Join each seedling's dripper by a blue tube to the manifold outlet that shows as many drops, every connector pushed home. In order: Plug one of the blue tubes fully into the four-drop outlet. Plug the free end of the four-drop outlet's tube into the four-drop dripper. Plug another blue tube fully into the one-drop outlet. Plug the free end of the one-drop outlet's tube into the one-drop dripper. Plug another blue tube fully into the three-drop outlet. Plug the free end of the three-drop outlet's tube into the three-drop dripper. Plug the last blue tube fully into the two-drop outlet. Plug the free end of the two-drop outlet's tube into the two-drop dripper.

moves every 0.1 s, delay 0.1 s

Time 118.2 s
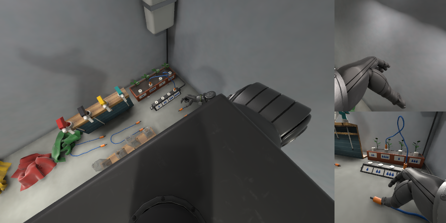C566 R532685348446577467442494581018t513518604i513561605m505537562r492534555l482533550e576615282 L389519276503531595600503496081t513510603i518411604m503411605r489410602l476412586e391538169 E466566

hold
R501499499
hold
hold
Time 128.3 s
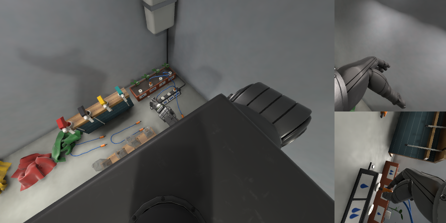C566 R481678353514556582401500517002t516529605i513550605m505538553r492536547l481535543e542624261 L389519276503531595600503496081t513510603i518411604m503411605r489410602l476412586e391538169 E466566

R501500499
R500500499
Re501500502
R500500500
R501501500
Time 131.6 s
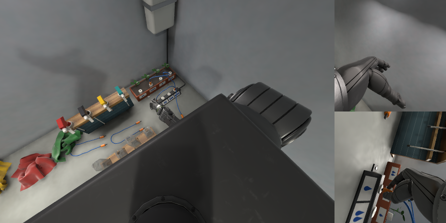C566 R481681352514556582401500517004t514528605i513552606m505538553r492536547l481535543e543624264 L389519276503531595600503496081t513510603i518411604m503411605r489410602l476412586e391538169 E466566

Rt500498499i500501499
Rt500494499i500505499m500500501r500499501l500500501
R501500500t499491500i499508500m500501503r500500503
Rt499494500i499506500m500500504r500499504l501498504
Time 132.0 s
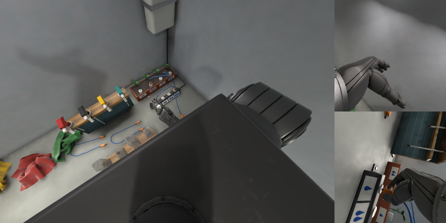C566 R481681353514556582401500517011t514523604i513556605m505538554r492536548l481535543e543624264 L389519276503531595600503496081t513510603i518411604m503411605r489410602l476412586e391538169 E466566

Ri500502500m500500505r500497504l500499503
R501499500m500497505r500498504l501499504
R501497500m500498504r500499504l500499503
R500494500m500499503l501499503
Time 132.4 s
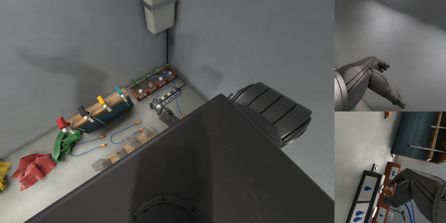C566 R481681353514556582401500517014t513520604i513559605m505536559r492534553l482533547e543624264 L389519276503531595600503496081t513510603i518411604m503411605r489410602l476412586e391538169 E466566

R500490501498501500500
R500487501495502501500r500500501
R500488502489505502500m500501501
R501491502483507504500e520499530
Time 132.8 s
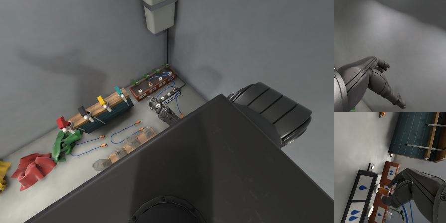C566 R481677353515560579402500519014t513520604i513559605m505536562r492534555l482533550e547624267 L389519276503531595600503496081t513510603i518411604m503411605r489410602l476412586e391538169 E466566

R501494503479508505500e521497538
R502495502477509506500e519496539
R501495503477509507500
R502495503477509507500
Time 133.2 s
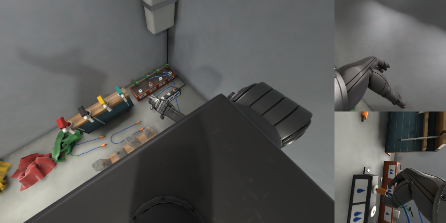C566 R480676353518578560404500529015t513520604i513559605m505537562r492534555l482533550e553623278 L389519276503531595600503496081t513510603i518411604m503411605r489410602l476412586e391538168 E466566

R502495503478509508500
R502495503478509508500
R502496503478509509500
R502496503478509509500
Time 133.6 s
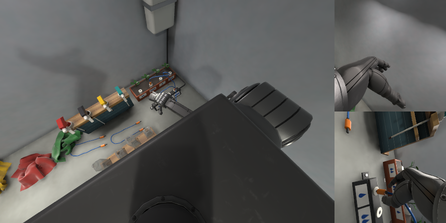C566 R481675353515592536408500539015t513520604i513559605m505537562r492534555l482533550e554622285 L389519276503531595600503496081t513510603i518411604m503411605r489410602l476412586e391538169 E466566

R502496503480509510500
R502496503482508509500
R501497502486507508500
R501498501490505505500
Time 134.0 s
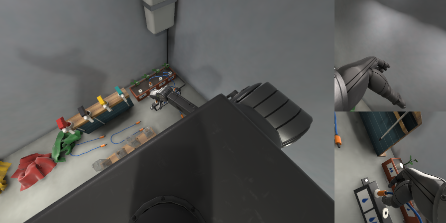C566 R481674353508599514412500548015t513520604i513559605m505537562r492534555l482533550e554621289 L389519276503531595600503496081t513510603i518411604m503411605r489410602l476412586e391538168 E466566

hold
hold
R501499500499500501500
hold
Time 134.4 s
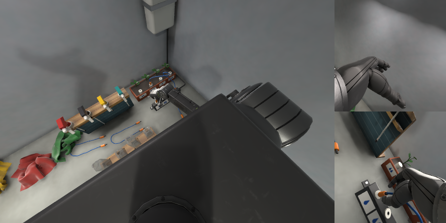C566 R480674353506599509413501550015t513520604i513559605m505537562r492534555l482533550e553621290 L389519276503531595600503496081t513510603i518411604m503411605r489410602l476412586e391538168 E466566

hold
R502500500
hold
hold
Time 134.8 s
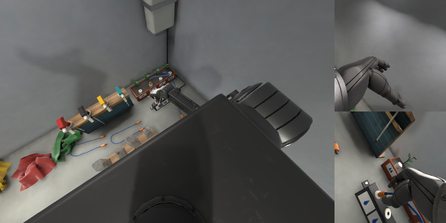C566 R481674354505599508413500550015t513520604i513559605m505537562r492534555l482533550e553621290 L389519276503531595600503496081t513510603i518411604m503411605r489410602l476412586e391538168 E466566

hold
hold
hold
R502501501t500504500i500497500
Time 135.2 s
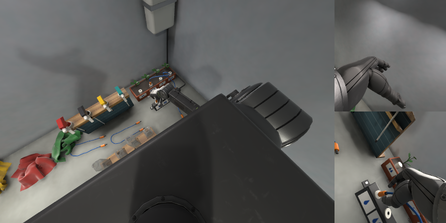C566 R481674354505599509413500550015t513520604i513559605m505537562r492534555l482533550e554621290 L389519276503531595600503496081t513510603i518411604m503411605r489410602l476412586e391538168 E466566

R503502502
Rt500501500i500498500
R503501501t500508498i501492498m500500499r500500499
Rt499500500i500499500m500500501r499500500
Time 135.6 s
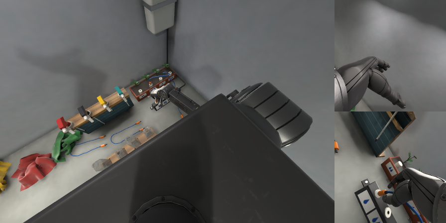C566 R481675354505599509413500550009t513524604i513555605m505537562r492534555l482533550e554621290 L389519276503531595600503496081t513510603i518411604m503411605r489410602l476412586e391538168 E466566

Rt500506499i500494499m500499500r500500499
Rt501516494i502484494m500500498r500500498l500501498
Rt500501500i500499500m499500500r500500501l500500501
Rt500493502i499507502m500500501r500500501l500500501
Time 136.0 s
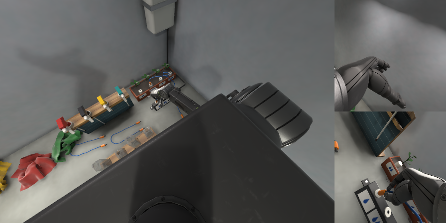C566 R481675354505599509413500550000t513531602i514546603m506537561r492534554l482533549e554621290 L389519276503531595600503496081t513510603i518411604m503411605r489410602l476412586e391538168 E466566

Rt500491503i499510503
Rt500494502i499506502
Rt500498500i500502500
Rt500501500i500499500r500500501
hold
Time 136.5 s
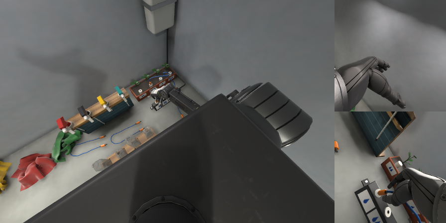C566 R481675354505599509413500550009t513523605i513555605m506536563r492534556l482533550e554621290 L389519276503531595600503496081t513510603i518411604m503411605r489410602l476412586e391538168 E466566

R500499499
hold
hold
hold
R501500500
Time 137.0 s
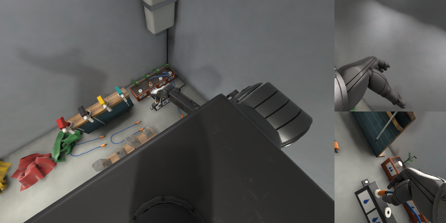C566 R481675354505599509413500550009t513524605i513555606m506536563r492534556l482533550e554621290 L389519276503531595600503496081t513510603i518411604m503411605r489410602l476412586e391538168 E466566

hold
hold
hold
R502499501t500504500i500496500
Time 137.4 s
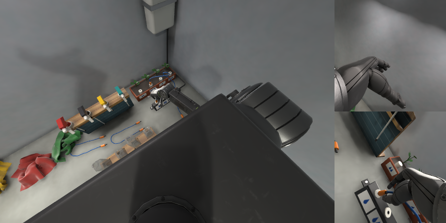C566 R481675354505599509413500550009t513524605i513555606m506536563r492534556l482533550e554621290 L389519276503531595600503496081t513510603i518411604m503411605r489410602l476412586e391538168 E466566

Rt500506500i501494500
Rt500506500i501493500
Rt500506500i501493500r500500499
Ri501494500
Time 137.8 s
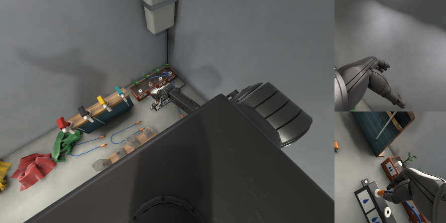C566 R481675354505599509413500550001t513529605i514549606m506536563r492534556l482533550e554621291 L389519276503531595600503496081t513510603i518411604m503411605r489410602l476412586e391538168 E466566

Rt500500499i500494499
Rt500508498i501492498m500500499l500500499
Rt500511497i501490497m500500497r500500498l500500498
Rr500500497
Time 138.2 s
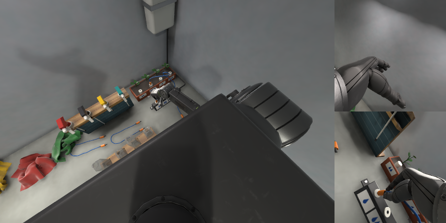C566 R481675355505599509413500550000t513529605i514545606m506536562r492534555l482533550e554621291 L389519276503531595600503496081t513510603i518411604m503411605r489410602l476412586e391538168 E466566

Rm500500497l501500498
Rm500500497r500500498l501500498
Rr500500498
hold
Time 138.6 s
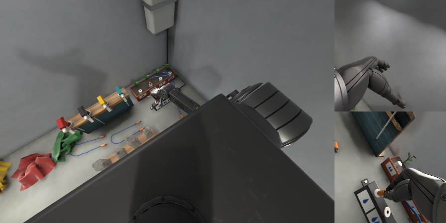C566 R481675355505599509413500550000t512530605i514545606m506537558r492534552l483533547e554621291 L389519276503531595600503496081t513510603i518411604m503411605r489410602l476412586e391538169 E466566

Rm500501498r500501498l500501499
hold
R500501499
R499501499
R498502498
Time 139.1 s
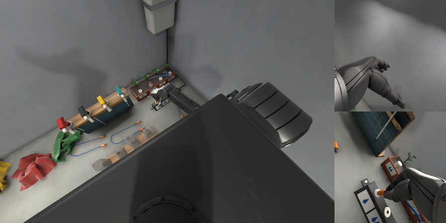C566 R481675354505599509413500550000t512530605i514545606m506537556r492534550l482534546e554621291 L389519276503531595600503496081t513510603i518411604m503411605r489410602l476412586e391538169 E466566

R499504498
R499506498
R500507499
R501507499
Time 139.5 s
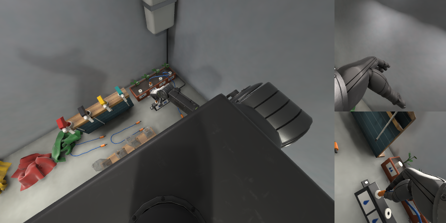C566 R480675354505599509413500550000t512530605i514545606m506538556r492534550l482534546e553621291 L389519276503531595600503496081t513510603i518411604m503411605r489410602l476412586e391538169 E466566

hold
hold
hold
R503507499t503514495i503487495r500501499l500500499
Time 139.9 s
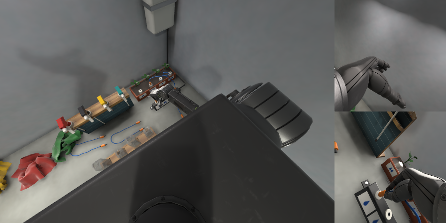C566 R480676355505599509413500550000t511530605i514545606m506538556r492534550l482534546e553621291 L389519276503531595600503496081t513510603i518411604m503411605r489410602l476412586e391538169 E466566

R503509498t503518494i503484493m500500499
R503511498i502483493m500500498r500501498l500500498
R503513498m500500498l500501498
R503515499m500500498
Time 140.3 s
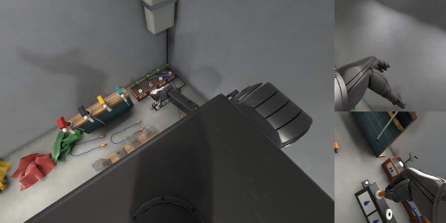C566 R480676355505599509413499550000t510532605i516545606m506538554r492535548l482534544e553621291 L389519276503531595600503496081t513510603i518411604m503411605r489410602l476412586e391538169 E466566

R503516499t504514496i500486495
Rt504511497i499490496m500500501l500500501
R503512499m500500502r500500501
hold
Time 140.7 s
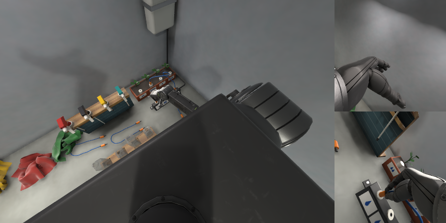C565 R480678355504599509413499550000t507530605i515543605m506538554r492536548l482535544e552621292 L389519276503531595600503496081t513510603i518411604m503411605r489410602l476412586e391538170 E466566

Rt506515496i501489496m500499502r500499502l501499501
Rt507517495i502488495m500500501r500500501
hold
Rt507516496m500500499r499501499l500501499
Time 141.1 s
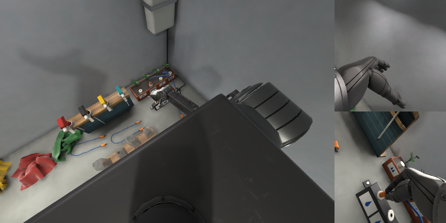C565 R480678355505599509413499550000t507531605i519541605m506537555r492535549l482534545e552621291 L389519276503531595600503496081t513510603i518411604m503411605r489410602l476412586e391539170 E466566

Rt506512497i495495497l500501500
Ri496500500m500499501r500499501
Ri498501501l500499501
hold
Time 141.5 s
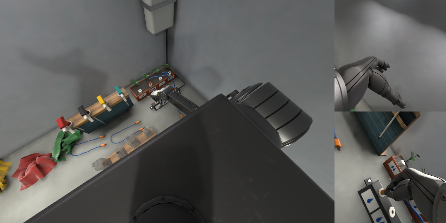C565 R480678354505599509413500550000t506537603i516533602m506537555r492535549l482535545e552621291 L389519276503530595600504496081t513510603i518411604m503411605r489410602l476412586e390538170 E466566

Rt507508499i500499500m500500502
R500506502
R500502502t507509498
R499499502t507510498
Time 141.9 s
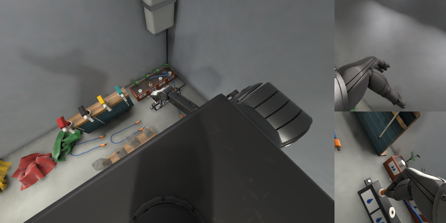C565 R480678354505599509413500550000t506536604i516533602m506537556r492535550l482534545e552621291 L389519276503530595600504496081t513510603i518411604m503411605r489410602l476412586e391538170 E466566

R499496502
R499495502t507507498i500501500r500500501l501500501
Rt506497500i498511503m500500503r500500502
Rt506486501i497523504m500500504r500499504l501499502
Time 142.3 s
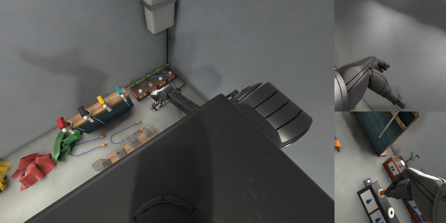C566 R481677353506599508413501550000t506536604i516533602m506537557r492535550l482533545e553621290 L389519276503531595600503496081t513510603i518411604m503411605r489410602l476412586e391538169 E466566

Rt506483500i497527504m500500505r500499504l500498503
Ri497531504r500499504l500499502
Ri497532504m499500503r500500502
Ri497534504l500501501
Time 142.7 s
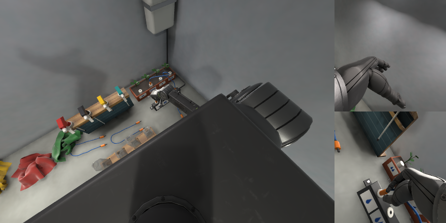C565 R481676354505599508413501550007t512520604i515542600m506537562r492533555l482532549e553621291 L389519276503531595600503496081t513510603i518411604m503411605r489410602l476412586e391538169 E466566

Ri496536504
Ri496538503m500499501
Ri495541502m500499500l500500501
Ri495542502
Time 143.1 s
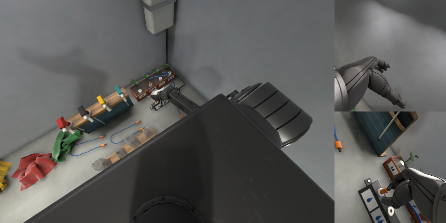C565 R481676353506599508413501550010t512518604i515546600m505537564r492534556l482533549e553621291 L389519276503531595600504496081t513510603i518411604m503411605r489410602l476412586e390538170 E466566

Ri496542502
Ri496544501m500499499
Ri496544501
R495500505m501499499
R495497505m501500499
